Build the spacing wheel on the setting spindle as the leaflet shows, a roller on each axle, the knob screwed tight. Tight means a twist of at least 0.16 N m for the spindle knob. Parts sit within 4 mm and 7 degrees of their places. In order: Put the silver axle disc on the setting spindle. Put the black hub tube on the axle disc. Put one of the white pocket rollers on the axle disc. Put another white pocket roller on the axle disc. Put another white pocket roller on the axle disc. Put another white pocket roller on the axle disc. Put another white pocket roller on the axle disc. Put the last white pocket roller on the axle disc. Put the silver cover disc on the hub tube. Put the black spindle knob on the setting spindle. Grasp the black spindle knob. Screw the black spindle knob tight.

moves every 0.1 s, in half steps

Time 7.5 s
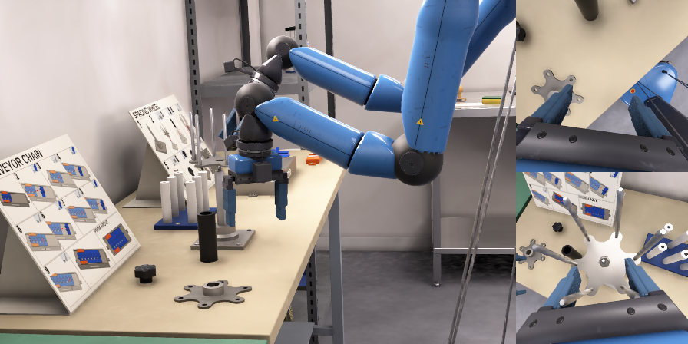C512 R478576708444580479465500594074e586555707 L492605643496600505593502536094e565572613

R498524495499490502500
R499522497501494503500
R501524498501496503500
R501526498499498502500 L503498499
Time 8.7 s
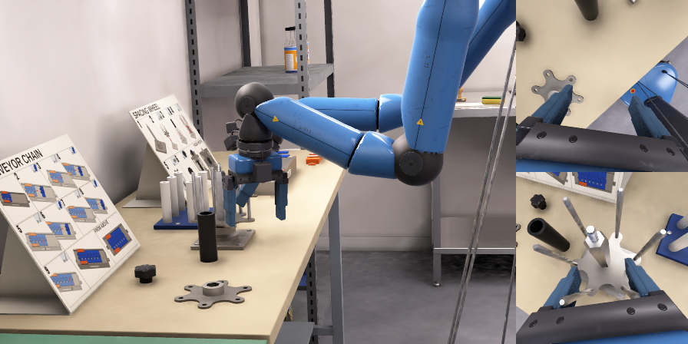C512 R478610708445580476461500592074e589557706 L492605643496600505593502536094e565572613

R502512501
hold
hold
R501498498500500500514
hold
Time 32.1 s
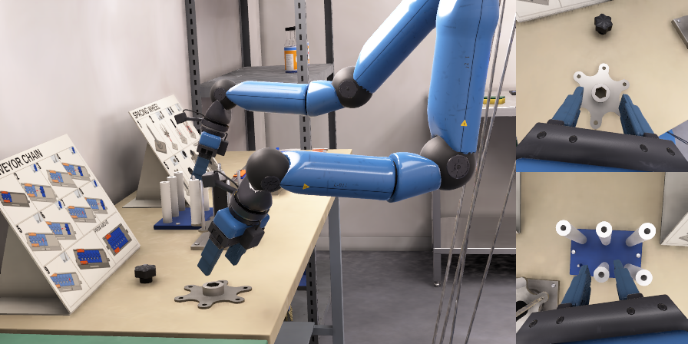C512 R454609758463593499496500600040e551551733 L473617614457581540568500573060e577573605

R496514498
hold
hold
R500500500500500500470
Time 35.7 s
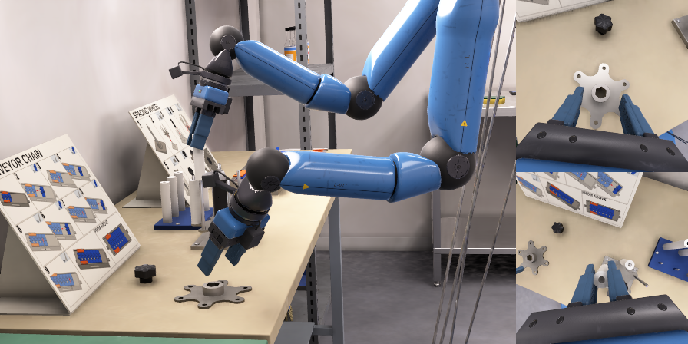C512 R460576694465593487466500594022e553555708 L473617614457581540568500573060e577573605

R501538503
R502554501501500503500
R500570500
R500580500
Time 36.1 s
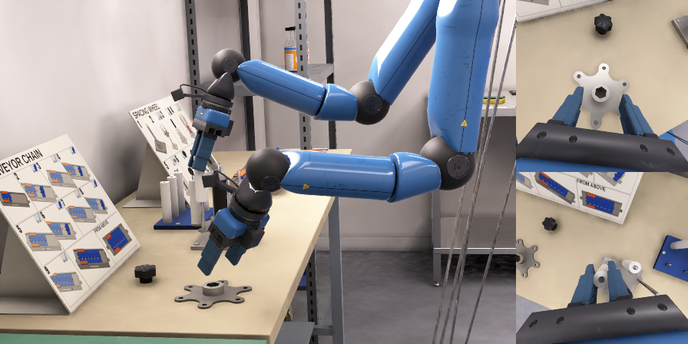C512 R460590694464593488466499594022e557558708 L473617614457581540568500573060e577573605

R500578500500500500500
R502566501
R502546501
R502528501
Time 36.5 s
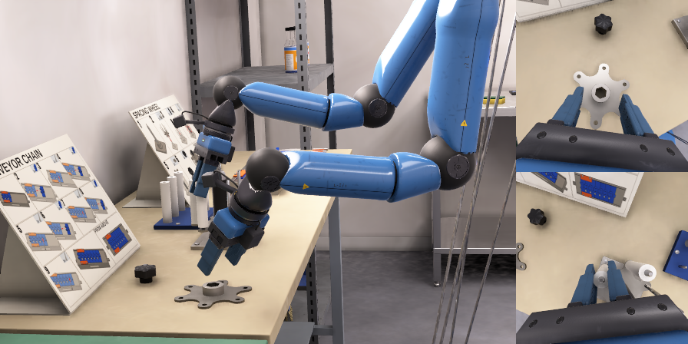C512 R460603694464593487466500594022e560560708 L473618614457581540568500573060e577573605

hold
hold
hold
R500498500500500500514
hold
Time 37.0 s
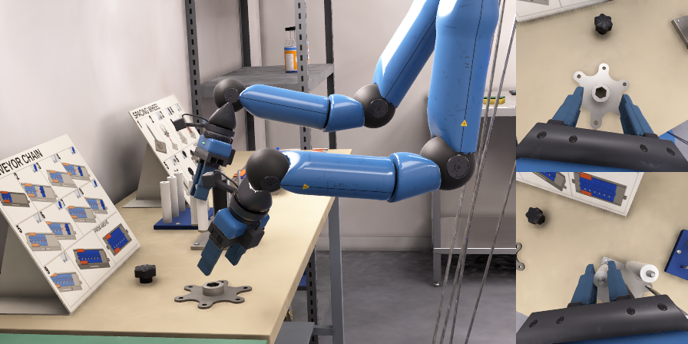C512 R460603694464593487466500594023e560560708 L473617614457581540568500573060e577573605

hold
hold
hold
hold
R502488501
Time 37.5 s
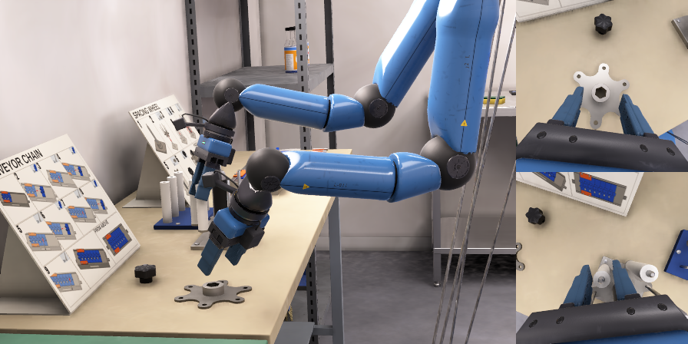C512 R460603694464593487466500594036e560560708 L473617614457581540568500573060e577573605

R506466502
R509442508
R512420518499502502500
R509428543500506504500
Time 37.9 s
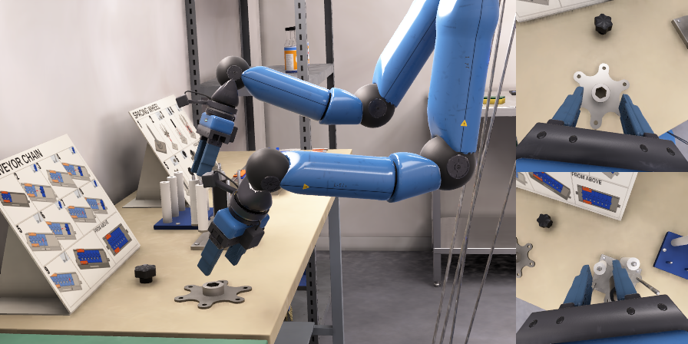C512 R462589697463592488467499594036e560560709 L473617614457581540568500573060e577573605

R504460580499512508500
R500488605498516510500
R499498613498516510500
R500504611500516511500
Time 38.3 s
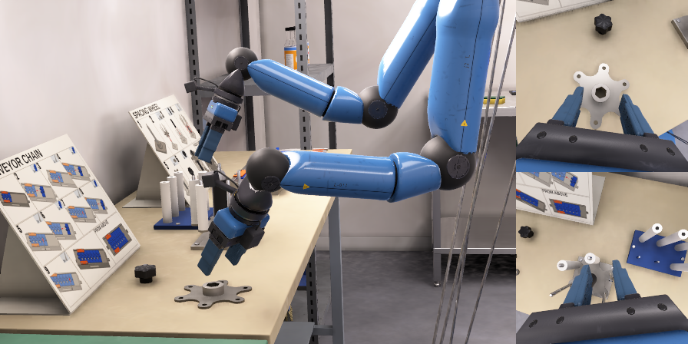C512 R462586720455589491478499598036e563561716 L473617614457581540568500573060e577573605

R499508608499518513500
R499512607499518513500
R501518607499516513500
R501524607499516513504
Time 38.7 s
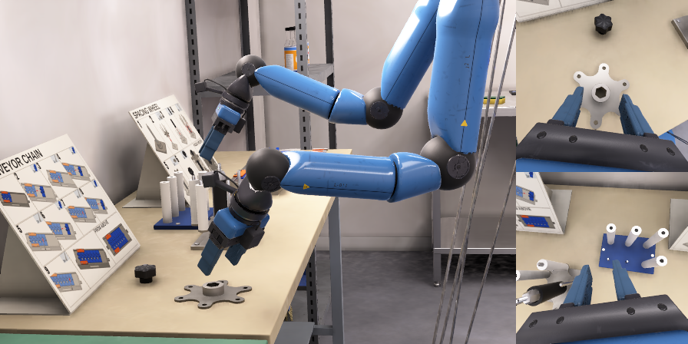C512 R462590744446584496491499600036e567563724 L473617614457581540568500573060e577573605

R499530607500516511500
R499532602500516511500
R499530598499516513500
R501526583500514511500
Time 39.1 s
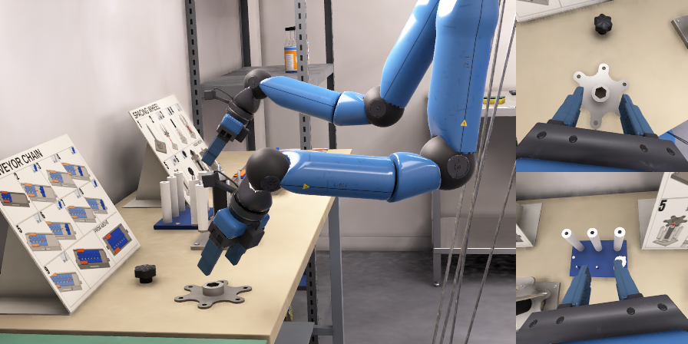C512 R462597767439579502503500600040e569563731 L473617614457581540568500573060e577573605

R500518559499510506500
R501510533500506504500
R501504513
hold
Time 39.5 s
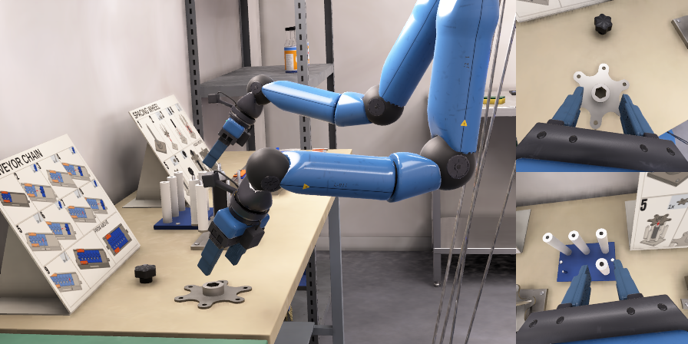C512 R462599773437578504506500600040e569562733 L473617614457581540568500573060e577573605

hold
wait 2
R499500497
hold
hold
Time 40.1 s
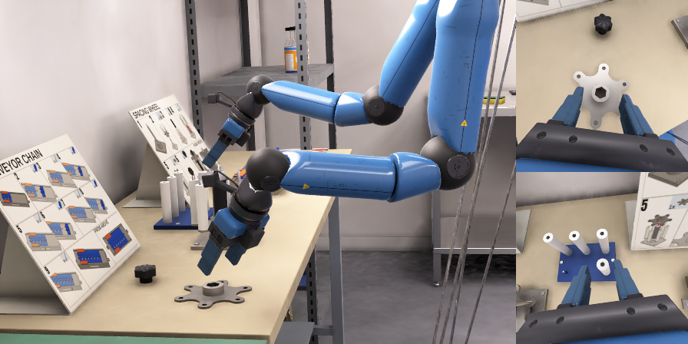C512 R462599773437578504506500600040e569562733 L473617614457581540568500573060e577573605

hold
R493512501
R484526502
R476538500
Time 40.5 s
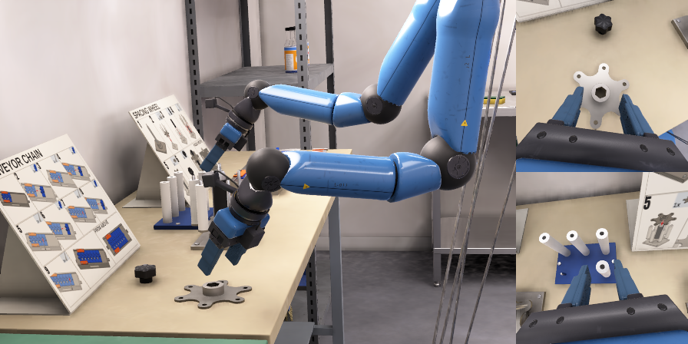C512 R459603773437578504506500600040e568561734 L473617614457581540568500573060e577573605

R471542501
R478536501
R485524500
R494512499
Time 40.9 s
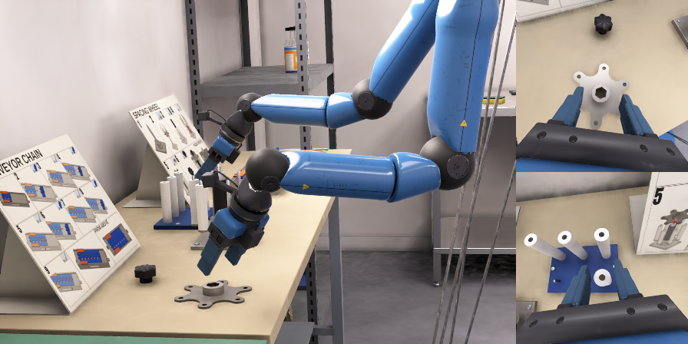C512 R455610773437578504506500600040e563559735 L473618614457581540568500573060e577573605

hold
hold
R500500500500502500470
hold
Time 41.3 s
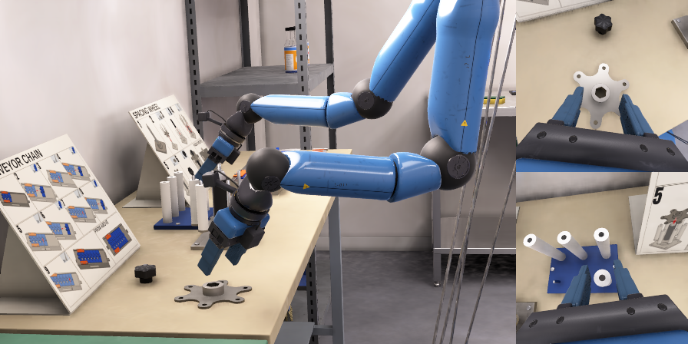C512 R455610773437578505507500600040e563558735 L473617614457581540568500573060e577573605

hold
hold
hold
hold
R500494500
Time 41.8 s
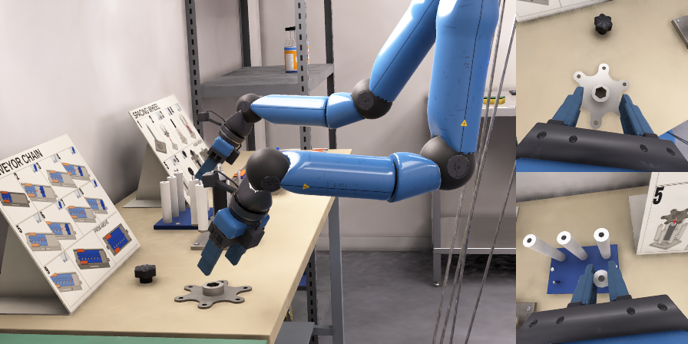C512 R454610773437578505507500600022e563558735 L473617614457581540568500573060e577573605

R500474500
R502452496500498500500
R506430476500496500500
R508420451500492500500
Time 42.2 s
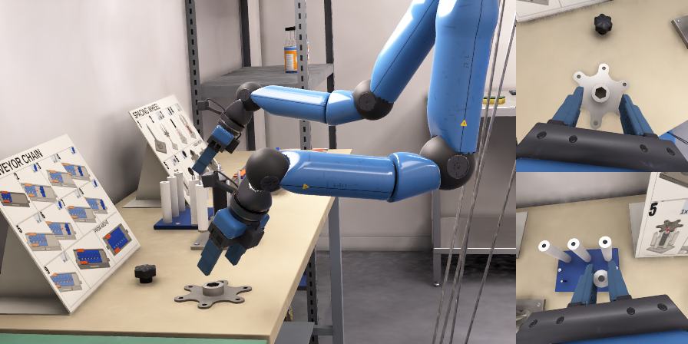C512 R455601771437577504506500600022e564559734 L473618614457581540568500573060e577573605

R512426427500488500500
R515438411498486499500
R516444402498484499500
R516446402500484500500
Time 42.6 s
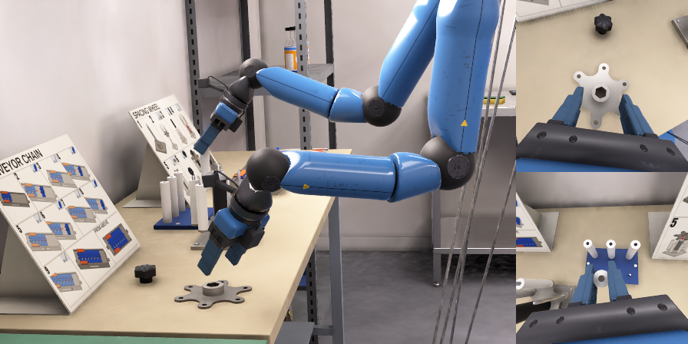C512 R458586753437577498496500600022e567563728 L473617614457581540568500573060e577573605

R517448401500484500500
R517448401498484499500
R518452403498482499500
R516460409500482500500
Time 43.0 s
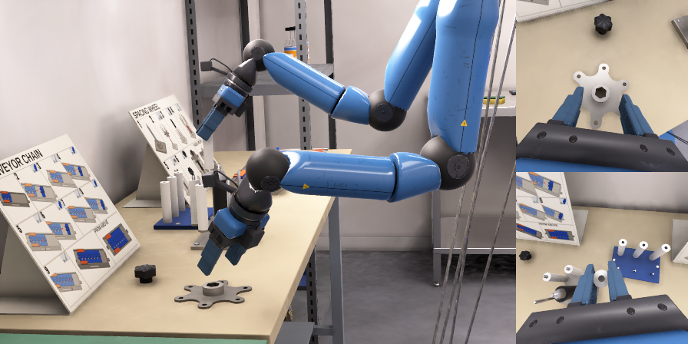C512 R462575731438577490484500599022e569564721 L473617614457581540568500573060e577573605

R511480429500486500500
R507500453500490500500
R505506478498494499500
R502502494
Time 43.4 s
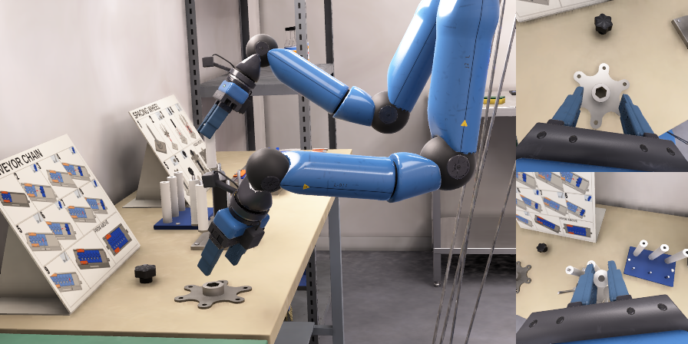C512 R464573720439578485476500597022e570565718 L473618614457581540568500573060e577573605

hold
hold
R501508498
R501520498
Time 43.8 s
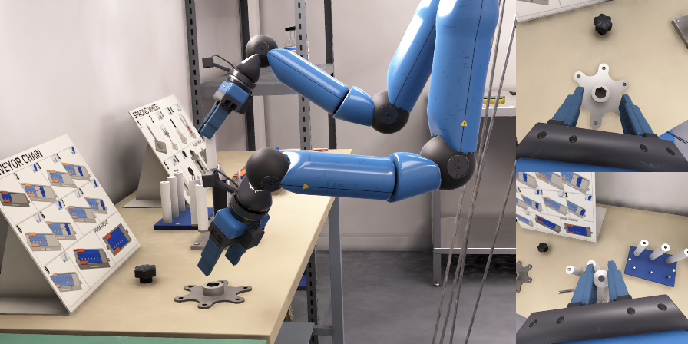C512 R464574720439578485476500597022e570565718 L473617614457581540568500573060e577573605

R503534499
R500544500
R500562500
R502576501
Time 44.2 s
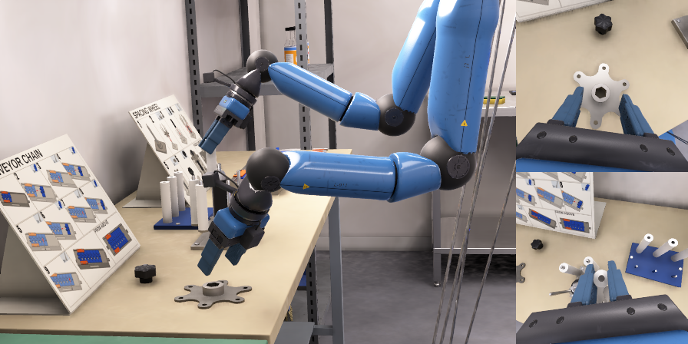C512 R464584720439578485476500597022e574567718 L473617614457581540568500573060e577573605

R502580501
R500574500
R500558500
R502538501
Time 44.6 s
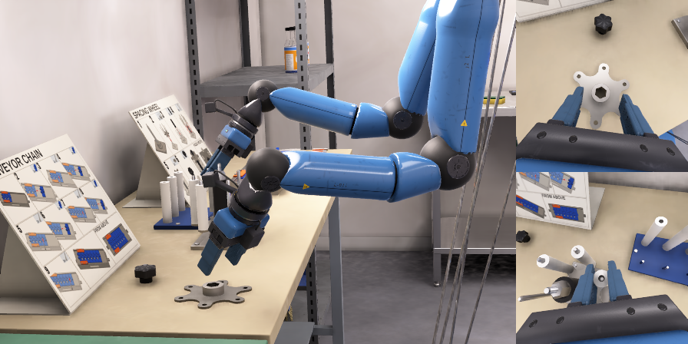C512 R464600720439578485476500597022e578568717 L473617614457581540568500573060e577573605

R502518501
hold
R501500498
hold
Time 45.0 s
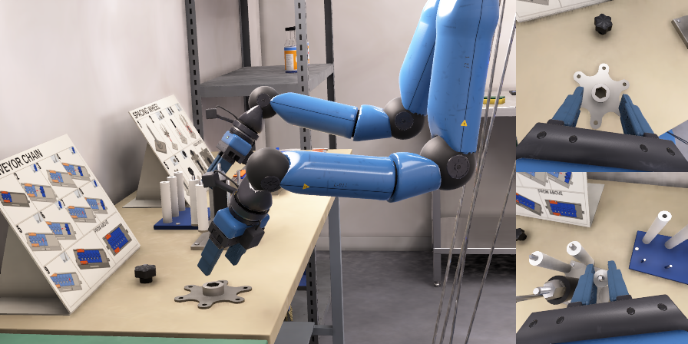C512 R464602720439578485476500597022e578568717 L473617614457581540568500573060e577573605

R500500500502500501514
hold
hold
hold
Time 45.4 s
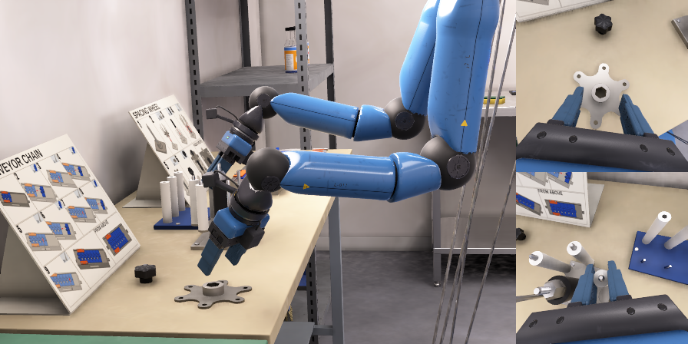C512 R464602720438577485476499597022e578569717 L473617614457581540568500573060e577573605

hold
hold
R502496501
R506478501
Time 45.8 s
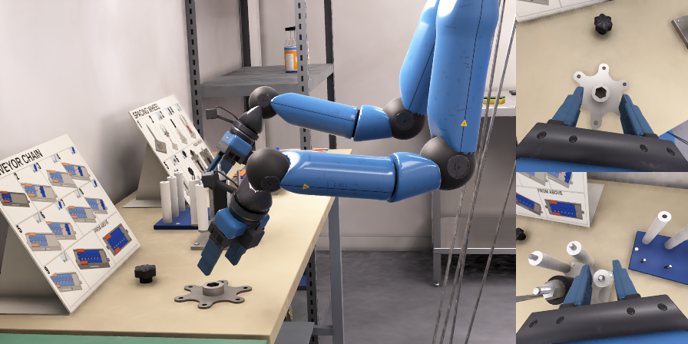C512 R464602720439578485476499597036e578569717 L473617614457581540568500573060e577573605

R509458504
R509436510
R502428520498504499504
R472464540498510499500
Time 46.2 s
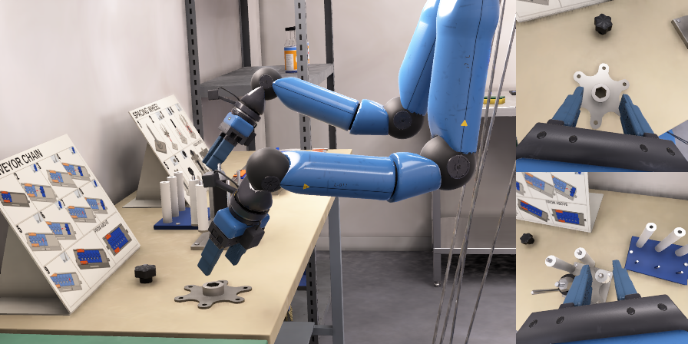C512 R465590723438577486477500597036e577568718 L473617614457581540568500573060e577573605

R442508558500512500500
R427530567500514500500
R427532568500516500500
R433530564500516500500
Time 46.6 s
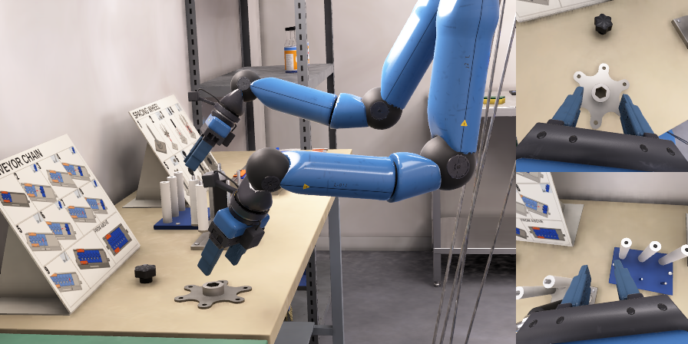C512 R451594736437578492488500599040e565562723 L473618614457581540568500573060e577573605

R440526559502514501500
R455520544502510501500
R470512528502508501500
R487506516
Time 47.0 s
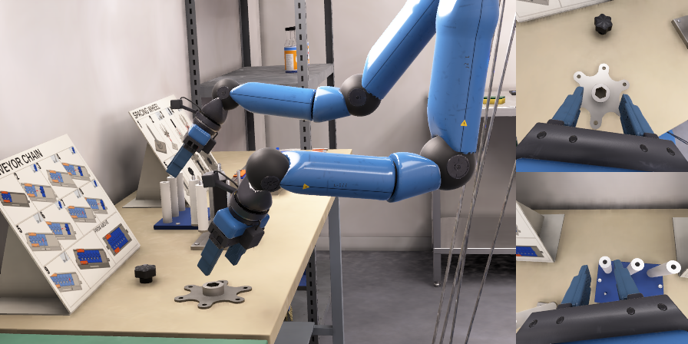C512 R440599746437578497496500600040e555555727 L473617614457581540568500573060e577573605

R496502505500502500500
hold
hold
R494512499
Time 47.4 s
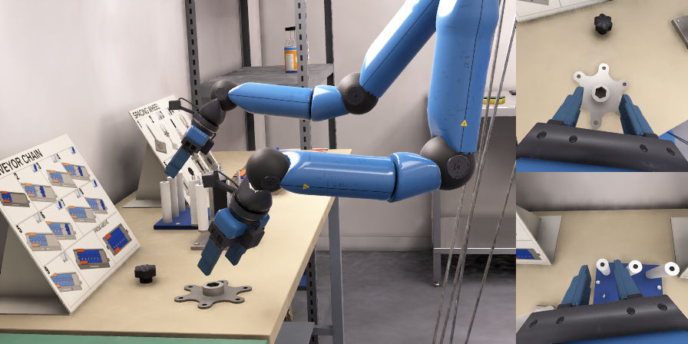C512 R440599747437578498497500600040e554554727 L473617614457581540568500573060e577573605

R483526499
R475536498
R472542499
R477536499
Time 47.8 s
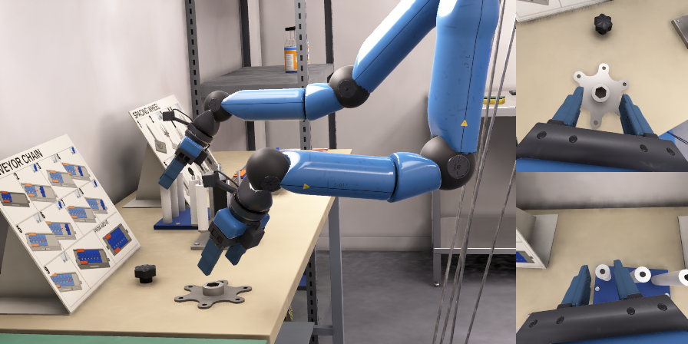C512 R435607746437578498496500600040e548549728 L473617614457581540568500573060e577573605

R485524500
R494512499
hold
hold
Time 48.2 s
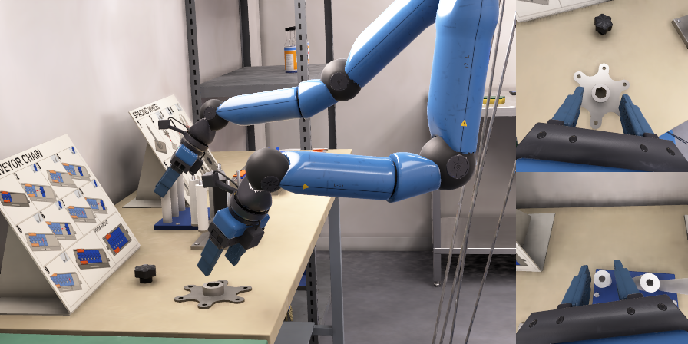C512 R433610746437578498496500600040e545546729 L473617614457581540568500573060e577573605

R500498500500500500470
hold
hold
hold
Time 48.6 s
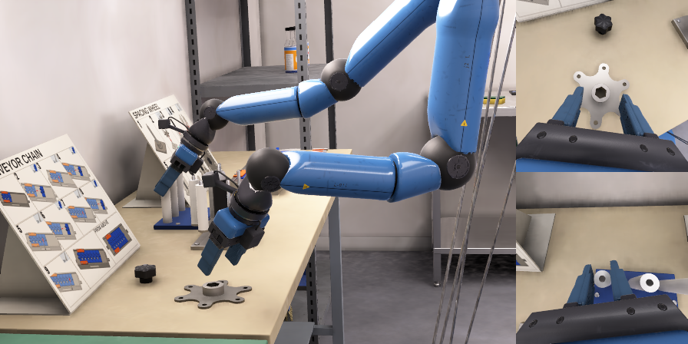C512 R433610746437578498496500600022e545546729 L473617614457581540568500573060e577573605

hold
hold
R502496501
R502478501
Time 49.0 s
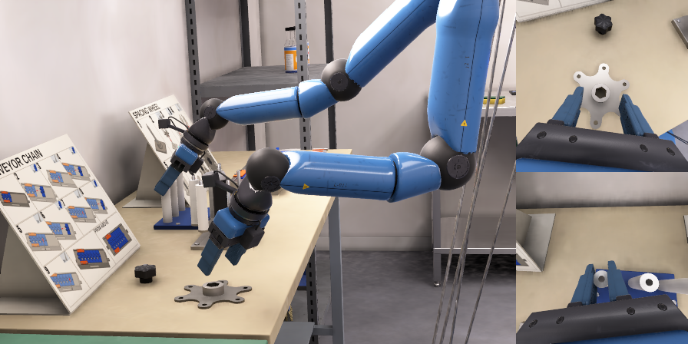C512 R433609746437578498496500600022e545546729 L473617614457581540568500573060e577573605

R501456498
R508434491500498500500
R517418477500494500500
R528416460500490500500
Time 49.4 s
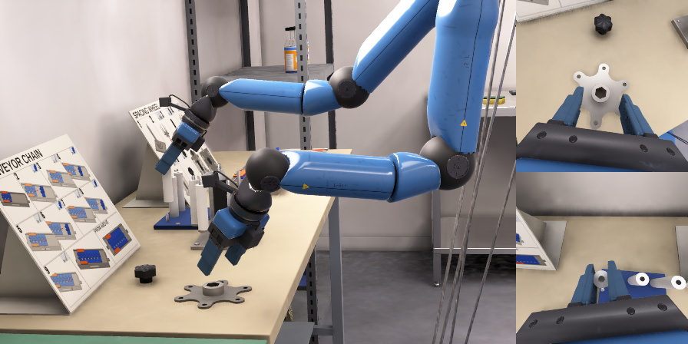C512 R435594743437578496494500600022e549550727 L473618614457581540568500573060e577573605

R538422447500488500500
R543426440500488500500
R542428438500486500500
R543432436498486499500
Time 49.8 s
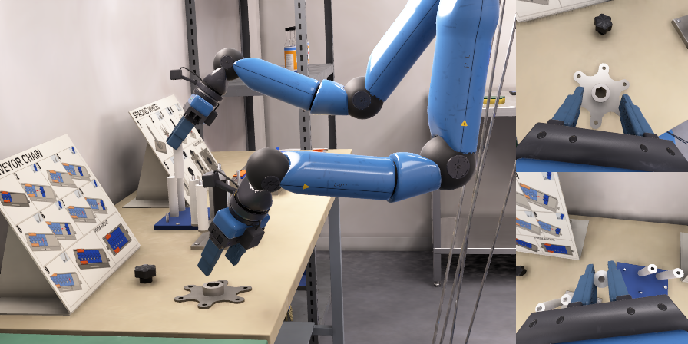C512 R445578730437577491484499599022e556556722 L473617614457581540568500573060e577573605

R546436435498486499500
R550440430500484500500
R553448427501484498500
R556458422499486497500
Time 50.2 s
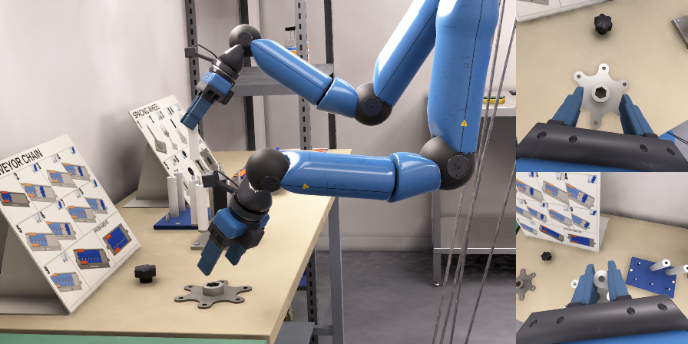C512 R456565715439578484474499597022e560560718 L473617614457581540568500573060e577573605

R558470416498486499500
R559486414500484500500
R560502417500484500500
R553522427498484499500
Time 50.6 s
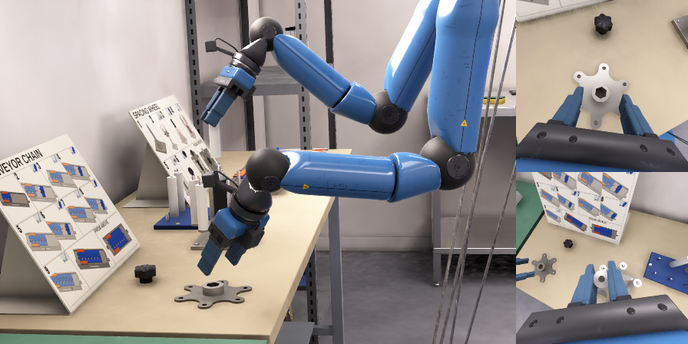C512 R469564697441578477463499593022e567564712 L473617614457581540568500573060e577573605

R543540440498484499500
R527546464500488500500
R512538483500492500500
R504522495
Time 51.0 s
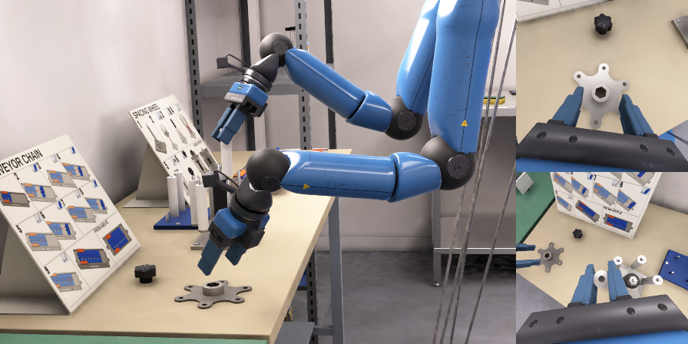C512 R474572690443578473456500590022e576568710 L473617614457581540568500573060e577573605

hold
hold
hold
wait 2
R498508499
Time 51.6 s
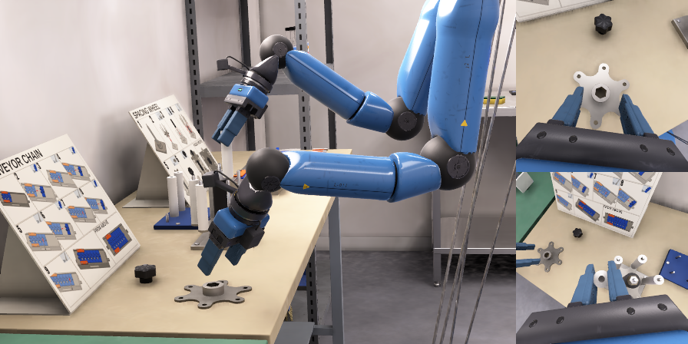C512 R474573690443578473456500590022e576568710 L473617614457581540568500573060e577573605

R498520499
R498532499
R500544500
R500562500
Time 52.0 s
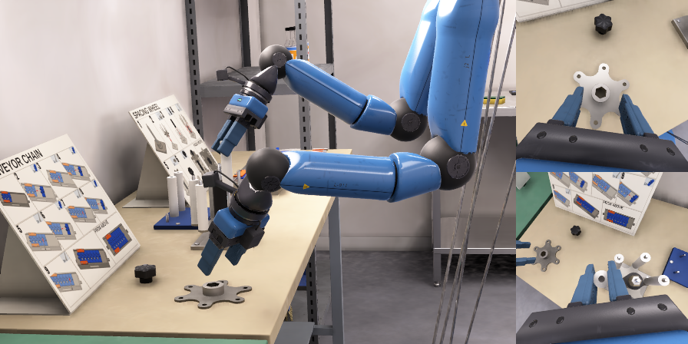C512 R474580690444578473456500590022e579569711 L473617614457581540568500573060e577573605

R500578500
R502580501
R502574501
R502558501
